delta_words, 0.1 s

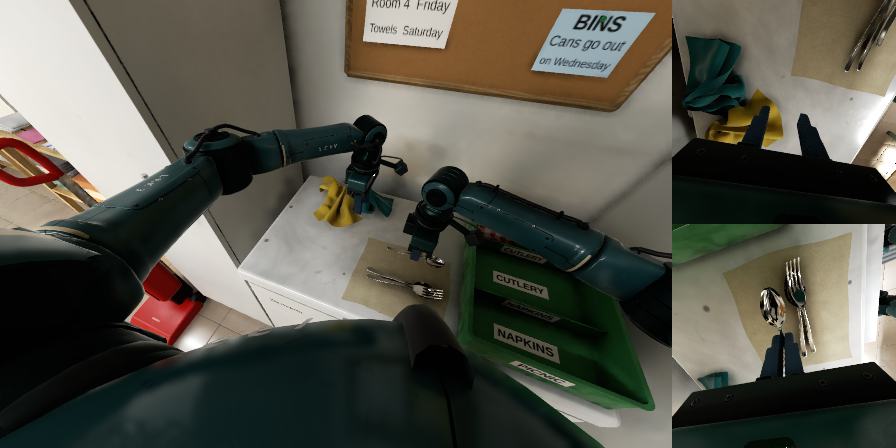R 194 474 316, 2 100 1, -43 2 -90, 5. L 71 457 471, 1 100 -1, -42 0 -91, 40. Base. Camera 581, 0 75 66, 100 0 0

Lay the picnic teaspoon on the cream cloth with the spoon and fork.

R left 28 down 13 away 1 tipaway 0 close 5 L right 0 B500500500
